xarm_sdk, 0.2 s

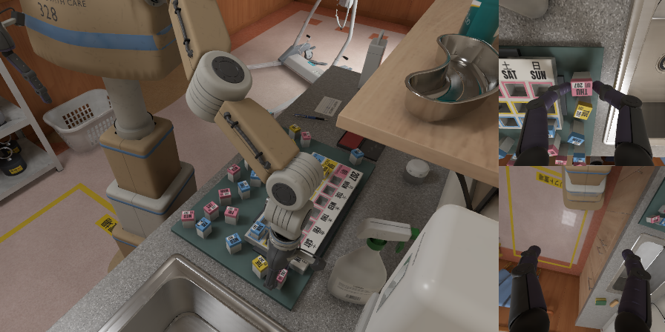R 284 -12 1274, 0 0 -100, 0 100 0, 126, tips 0 -74 146, 0 74 147. L 328 608 965, -1 0 -100, 98 -19 -1, 31, tips 0 24 146, 0 -24 146. Base. Camera 671 660 1640, -67 -25 -70, -35 94 1
right.set_servo_cartesian([283.8, -12.2, 1274.2, -179.9, -0.1, -180.0])
right.set_gripper_position(850)
right.move_thumb(0.0, -74.4, 146.1)
right.move_index(0.0, 73.6, 146.7)
left.set_servo_cartesian([327.6, 608.3, 965.4, -179.4, 0.1, 79.0])
left.set_gripper_position(210)
left.move_thumb(0.0, 24.1, 145.8)
left.move_index(0.0, -23.7, 146.4)
base.move(0.0, 0.0, 0.0)

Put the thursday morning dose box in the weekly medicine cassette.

right.set_servo_cartesian([283.7, -12.0, 1274.2, -179.8, 0.0, -180.0])
left.set_servo_cartesian([328.2, 609.0, 959.8, -179.6, 0.0, 79.1])
left.set_gripper_position(94)
left.move_thumb(0.0, 21.0, 145.8)
left.move_index(0.0, -18.7, 146.4)
